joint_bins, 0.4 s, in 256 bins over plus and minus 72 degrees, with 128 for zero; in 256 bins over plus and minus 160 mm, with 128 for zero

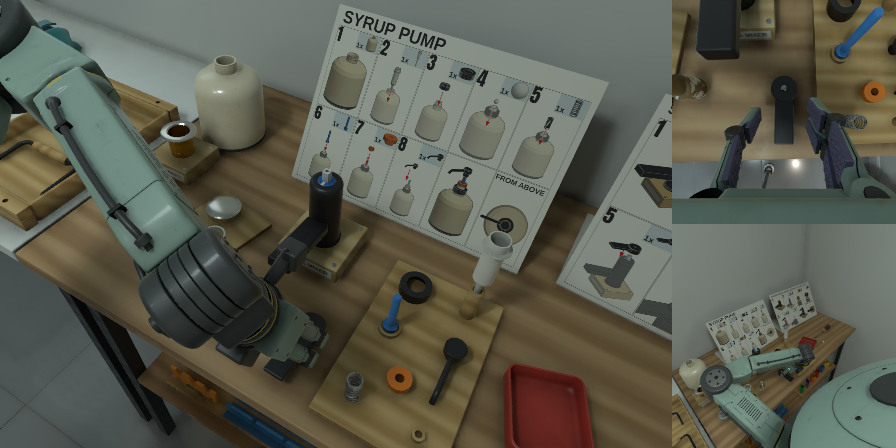R joints -27 107 86 131 -82 -91 69, 604 -217 64, 43 5 -90, 12 -99 0, 58. Torso joints 620. Camera 384 -428 589, 56 39 -73, 62 -78 5

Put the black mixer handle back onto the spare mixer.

128 127 130 129 130 129 127 124 128
